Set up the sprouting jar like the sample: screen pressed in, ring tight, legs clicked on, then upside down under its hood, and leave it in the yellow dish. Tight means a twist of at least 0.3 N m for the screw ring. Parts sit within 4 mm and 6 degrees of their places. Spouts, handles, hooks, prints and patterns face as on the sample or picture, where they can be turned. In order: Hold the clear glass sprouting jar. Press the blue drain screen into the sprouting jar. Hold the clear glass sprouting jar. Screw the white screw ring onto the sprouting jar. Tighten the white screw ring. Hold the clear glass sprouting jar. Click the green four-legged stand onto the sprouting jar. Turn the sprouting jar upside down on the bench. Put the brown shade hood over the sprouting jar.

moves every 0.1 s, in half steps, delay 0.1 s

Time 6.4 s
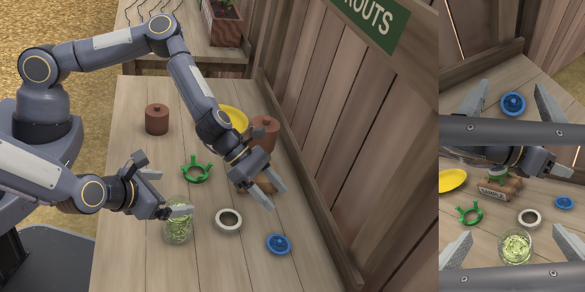C540 R494655389566551555563501423110e405568337 L556665393573550452446499416063e476609485

R509534508496502502500 L513576475
R505524504 L507550485
R500512503 L502526494
R499506504 L500512497
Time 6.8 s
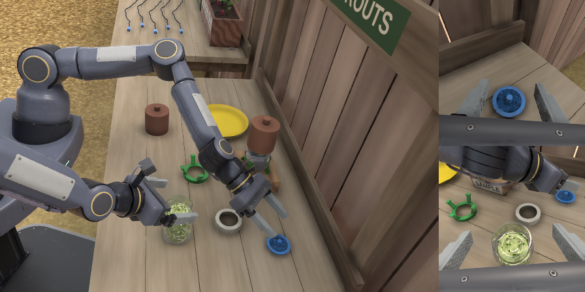C540 R496661390566553553563500422110e410571336 L558677389573550454447500415063e478619479

hold
hold
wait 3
R496496502 L497496503
hold
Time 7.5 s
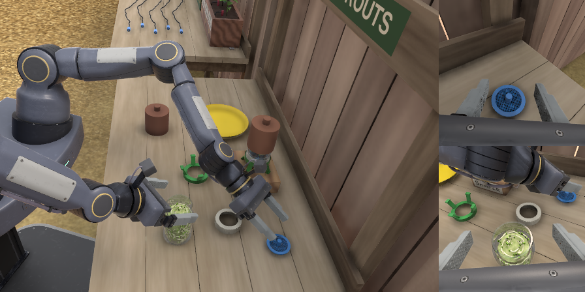C540 R496661391566553553563500422110e410571337 L558677388573550453446500416063e478619479

hold
hold
R500508506504500495500 L500506500500500500492
R504518508509500489500 L503514497500500500485
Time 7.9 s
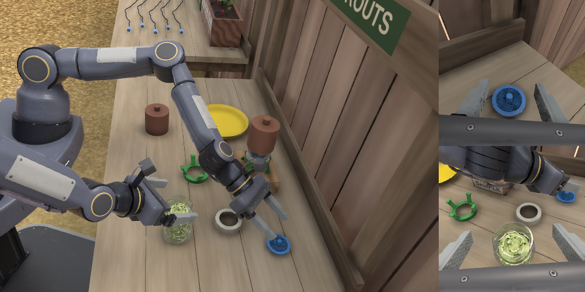C540 R496661391567552554563500422110e411571337 L558677389573550453447500416063e478620479

R508532509515500482500 L507518495
R511536509519500477494 L507514495501500498477
R511538509519502474500 L505516497
R509538508519502474490 L505518497
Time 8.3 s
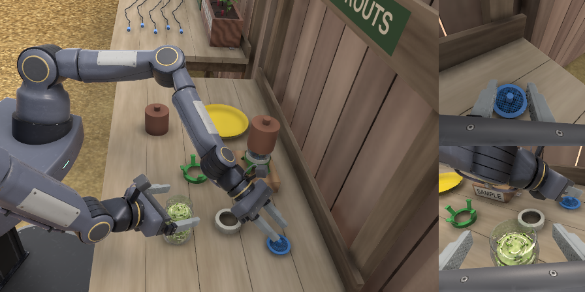C540 R498667393572537558563500422110e418579334 L560681388573550454446500416040e478622477

R509536508519500474500 L504516498
R509534508519500477495e539594470 L501516498
R508534509518500479500 L501516498
R506532508518500479500 L503516500500500500497
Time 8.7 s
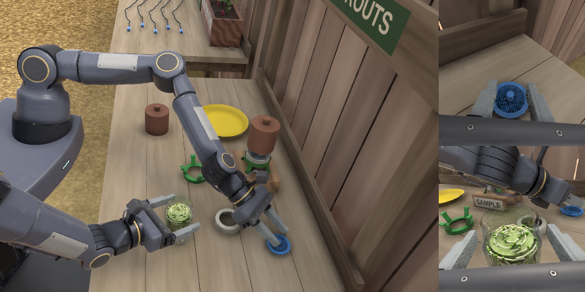C540 R500676395578513562562500422095e429601328 L561685387573550454446500416040e479626475

R505526507515500482500 L501516498
R503518505512500486500 L501514498
R502510504 L500508500
R499502502500500497497
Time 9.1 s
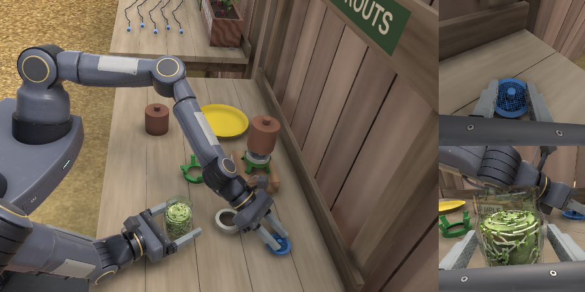C540 R501681395578500562562500422095e432612326 L562688387573550454446500416037e479628474

hold
R499498502500500500500
hold
hold
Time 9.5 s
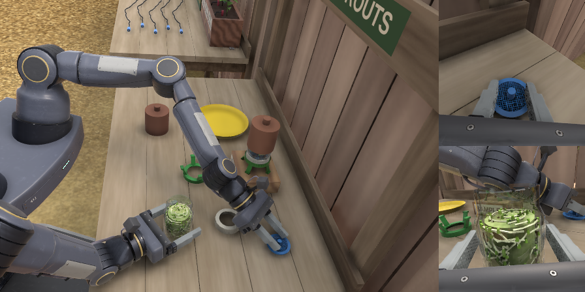C540 R502681396578500562562500422092e432613326 L562689387573550454446500416037e479629474

hold
R497498500500500500460 L497498500500500500464
R497498500500500500460
R497498500500500500460
R499500502500500500490
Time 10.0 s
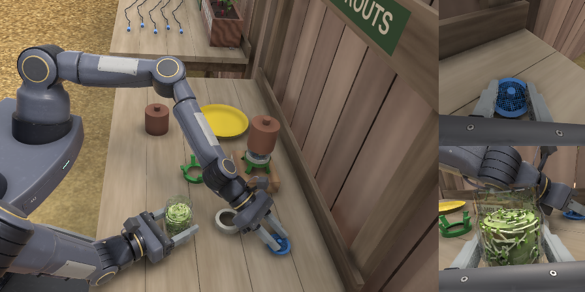C540 R501681396578500562562500422070e432613326 L562689386573550454446500416037e479629474

R499500502500500500490
R499500502500500500490
hold
hold
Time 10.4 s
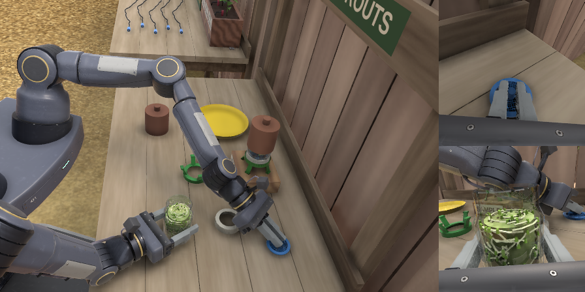C540 R501681396578500562562500422070e432613326 L562689386573550454446500416010e479629474

L496486502
L492464504
L477438509500502500500
L456420515500506500500
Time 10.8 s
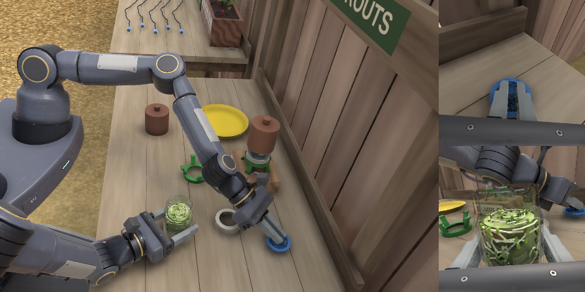C540 R501681396578500562562500422070e432613326 L560682387573550453446500416010e479623477

L434418523500508500500
L420426527499508502500
L412436530499508502500
L405442532500510500500
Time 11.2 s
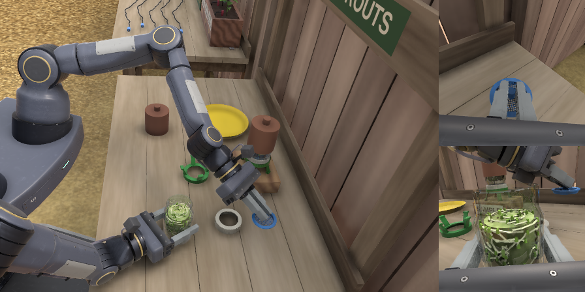C540 R501681396578500562562500422070e432613326 L544666392570550449441500419010e475609490

L401448534500510500500e470454564
L401454534500510500500
L401456534500510500500
L398454534500510500500
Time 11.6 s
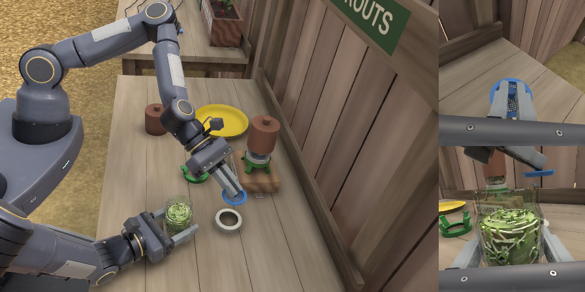C540 R501681396578500562562500422070e432613326 L524656400567550444436500423010e467598503

L415462530500508500500
L438470521502506501500
L461480512
L479488506500502500500
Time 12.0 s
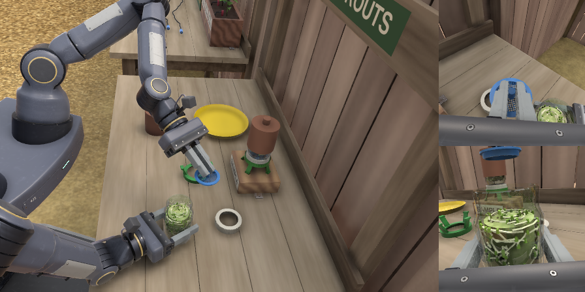C540 R501681396578500562562500422070e432614326 L510650404564550442432500426010e460589509

L492494504
hold
L497498500
hold
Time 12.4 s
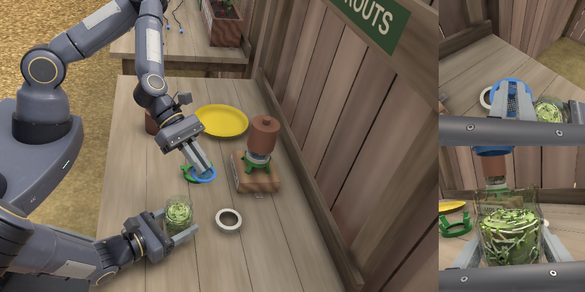C540 R501681396578500562562500422070e432614326 L509649405564550441432500427010e459589510

hold
L486500486
L472502468
L456504450
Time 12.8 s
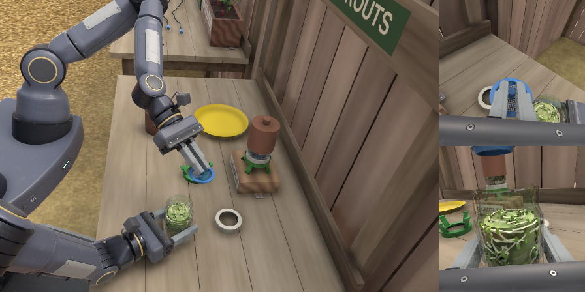C540 R501681396578500562562500422070e432614326 L506650402564550441432500427010e461590508

L451506443
L451518446
L462530458
L478536476
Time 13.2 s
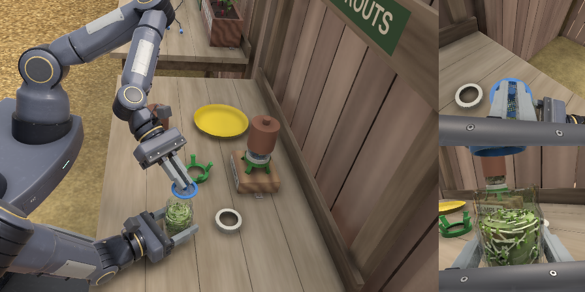C540 R501681396578500562562500422070e432614326 L498653391564550442432500426010e467594497

L489534491
L497526500
L499520502500502500500
L499516502
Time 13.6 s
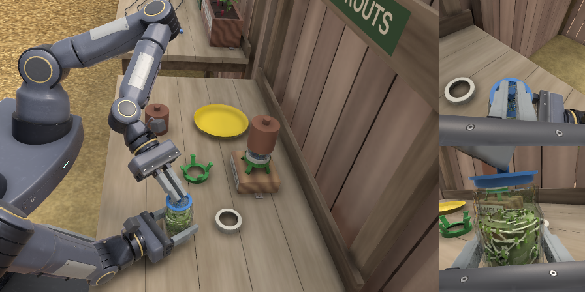C540 R501681396578500562562500422070e432614326 L496660390563550441432500427010e470599495

L499514502
hold
hold
L497512500
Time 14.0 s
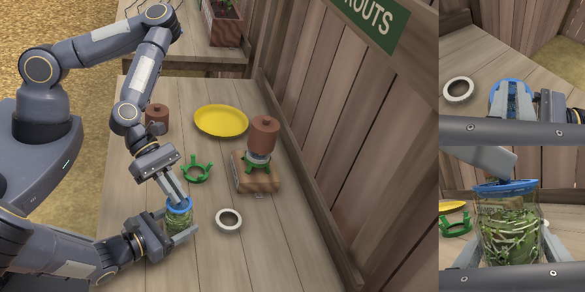C540 R501681396578500562562500422070e432614326 L497661390564549441432500427010e471601496

L497516500
L497522503
L497526503
L496530502
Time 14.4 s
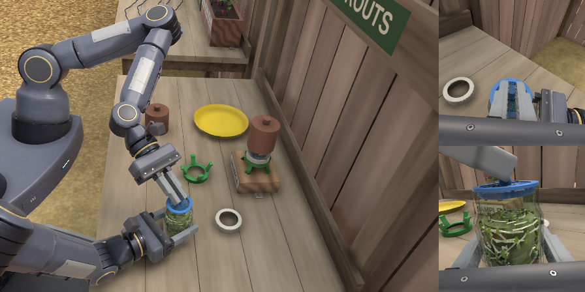C540 R501681396578500562562500422070e432613326 L497661390564548440432500427010e471602496

L496534502
hold
hold
L497516500506500508516
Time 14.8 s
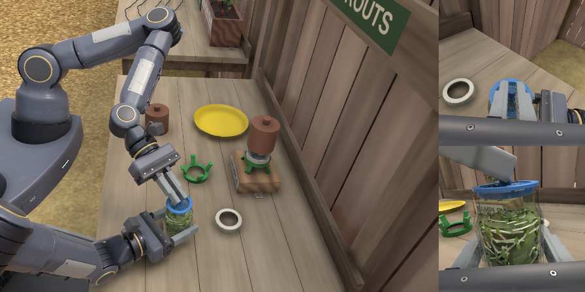C540 R501681396578500562562500422070e433614326 L497661390565546440432501427010e472604496

L497502500506500508520
L497498500505500507500
hold
hold
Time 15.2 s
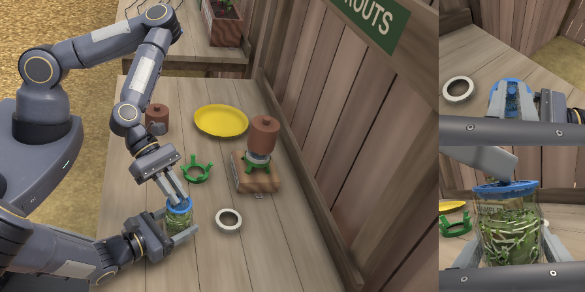C540 R501681396578500562562500422070e432613326 L497661390563550441432500427028e471601496

hold
hold
L500496503500498503506
L510484506502490513500e493480499
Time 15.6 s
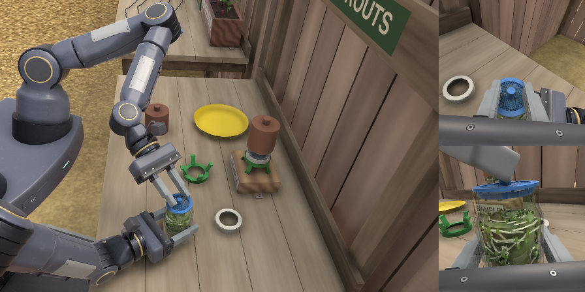C540 R501681396578500562562500422070e432613326 L497661390563551441432499427036e471600495

L525476511504480527513e484460494
L543484518504464545500e483454483
L556498524504448561513e492472469
L562514526503438568500
